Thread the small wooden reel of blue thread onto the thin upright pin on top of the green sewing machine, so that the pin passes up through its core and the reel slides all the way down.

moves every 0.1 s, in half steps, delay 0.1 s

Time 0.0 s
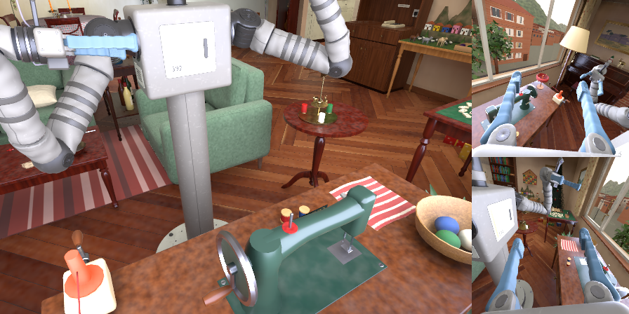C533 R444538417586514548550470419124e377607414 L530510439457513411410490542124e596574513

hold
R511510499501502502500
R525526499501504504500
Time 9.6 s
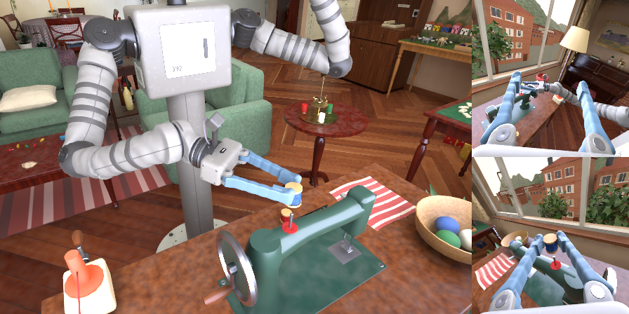C533 R529588350589517458457500410028e399607408 L530510439457513411410490542124e596574513

R504528501503500509500
R502524501
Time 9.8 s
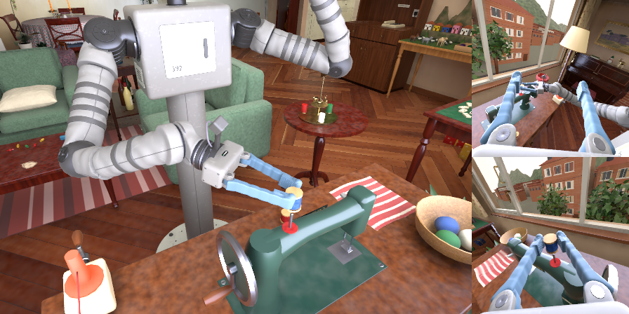C533 R529591350588521458457501410028e399606408 L530510439457513411410490542124e596574513

R502520501
R500520500
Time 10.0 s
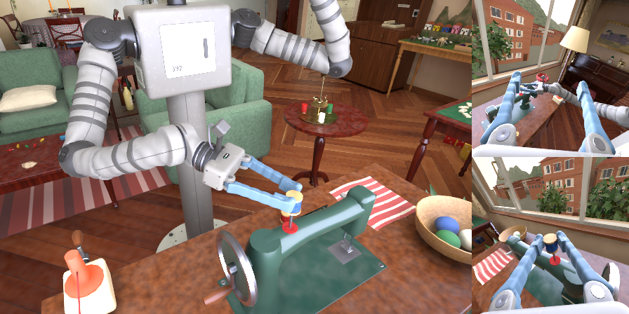C533 R529593350588522458457500410028e399606408 L530510439457513411410490542124e596574513

R500520500
R500526500
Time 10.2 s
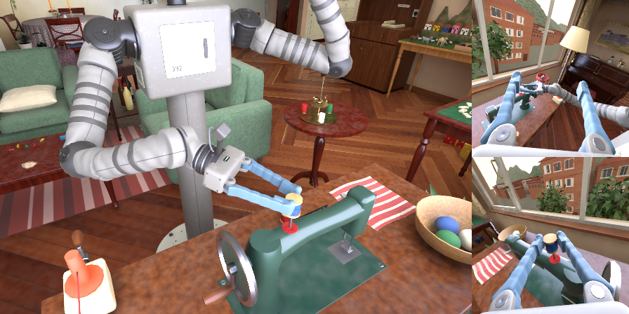C533 R529594350588522458457500410028e399607408 L530510439457513411410490542124e596574513

R500530500
R500534500
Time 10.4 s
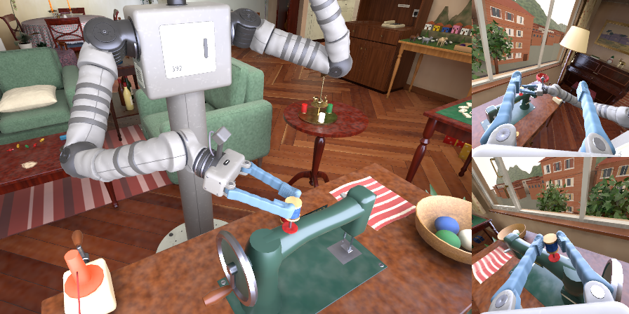C533 R529597350588522458457500410028e399608409 L530510439457513411410490542124e596574513

R500532500
R500530500
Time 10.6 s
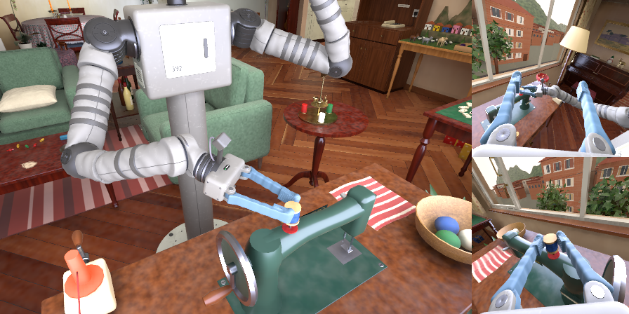C533 R529600350588522458457500410028e399609410 L530510439457513411410490542124e596574513

R500524500
R500514500
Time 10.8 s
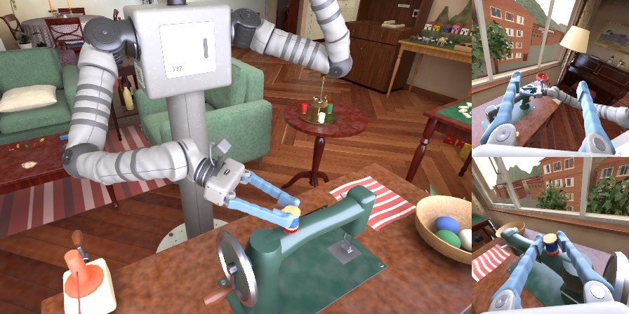C533 R529602350588522458457500410028e399610411 L530510439457513411410490542124e596574513

hold
R500502500
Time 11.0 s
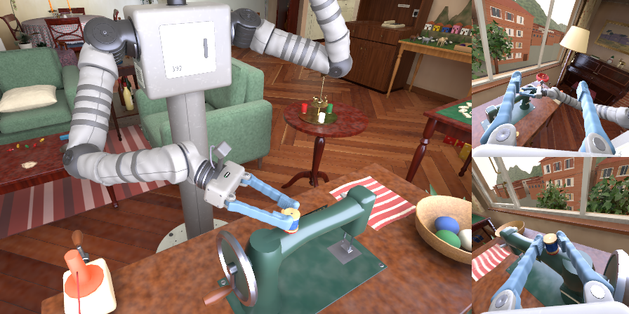C533 R529604350588522458457500410028e399610412 L530510439457513411410490542124e596574513

hold
hold
R500500500500500500534
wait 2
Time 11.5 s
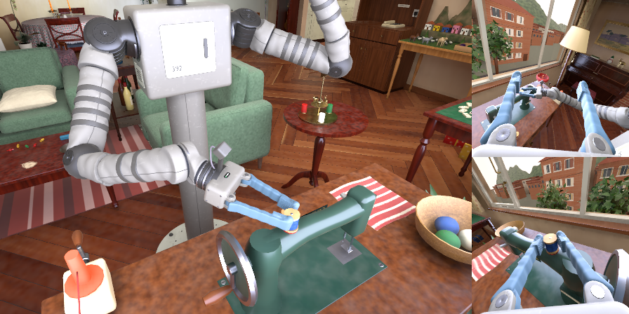C533 R529604350588522458457500410028e399611412 L530510439457513411410490542124e596574513

hold
hold
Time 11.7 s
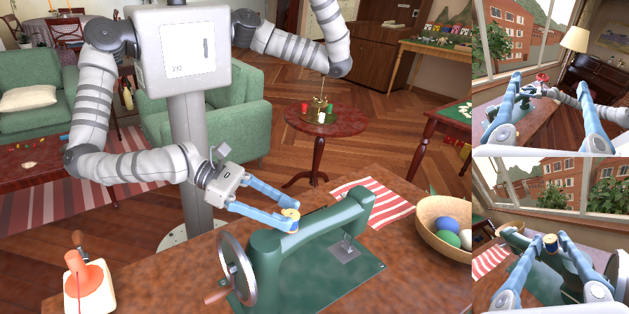C533 R529604350588522458457500410047e399611412 L530510439457513411410490542124e596574513

hold
R495494503
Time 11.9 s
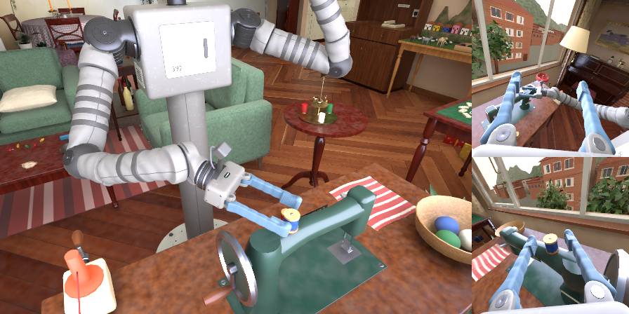C533 R529604350588522458457500410062e399611412 L530510439457513411410490542124e596574513

R488482507
R474466511
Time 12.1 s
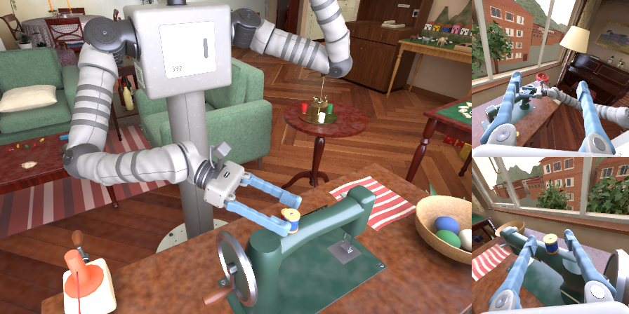C533 R529603351588522458457500410062e399610412 L530510439457513411410490542124e596574513

R461452517
R449444524
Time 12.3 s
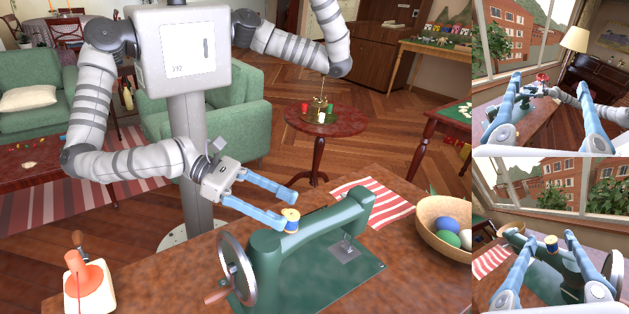C533 R527600352588522458457500410062e397610412 L530510439457513411410490542124e596574513

R439440529
R434438530
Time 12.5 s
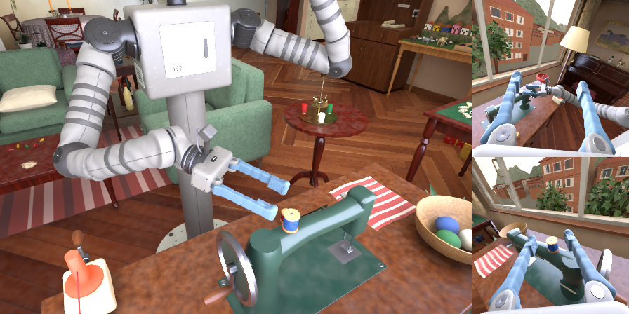C533 R522595354588522458457500410062e393609411 L530510439457513411410490542124e596574513

R434440530
R442446526
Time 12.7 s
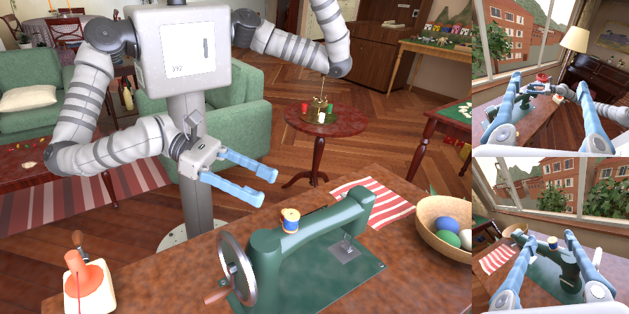C533 R516589357588522458457500410062e387608411 L530510439457513411410490542124e596574513

R451456523e449474495
R466470517
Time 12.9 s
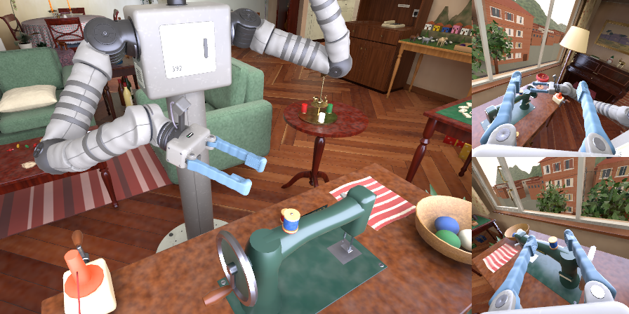C533 R510584359588522458457500410062e382606411 L530510439457513411410490542124e596574513

R481484509
hold
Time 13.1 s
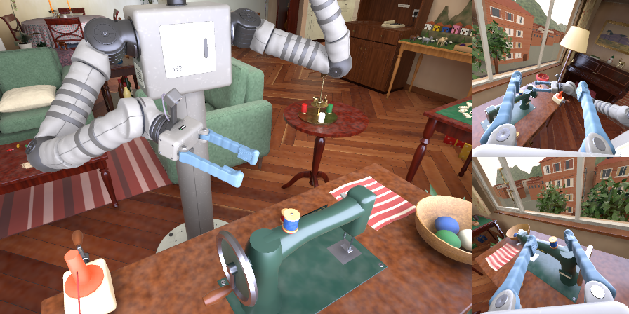C533 R507582361588522458457500410062e378603410 L530510439457513411410490542124e596574513

hold
R500500500
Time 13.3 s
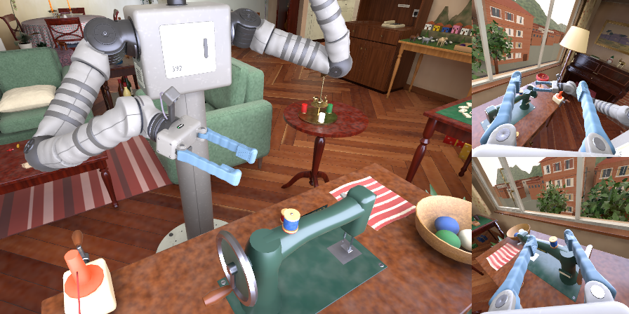C533 R507581361588522458457500410062e377603410 L530510439457513411410490542124e596574513

hold
hold
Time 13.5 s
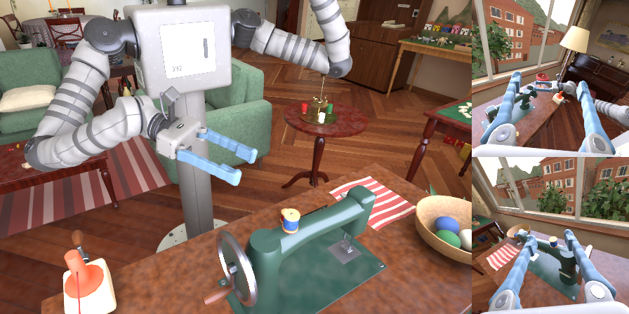C533 R507581361588522458457500410062e377603410 L530510439457513411410490542124e596574513

hold
hold
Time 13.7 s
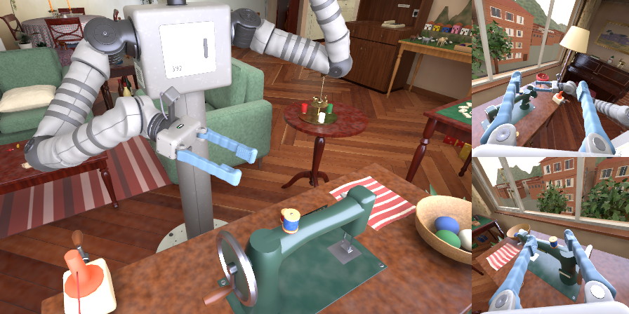C533 R507581361588522458457500410062e377603410 L530510439457513411410490542124e596574513

hold
hold
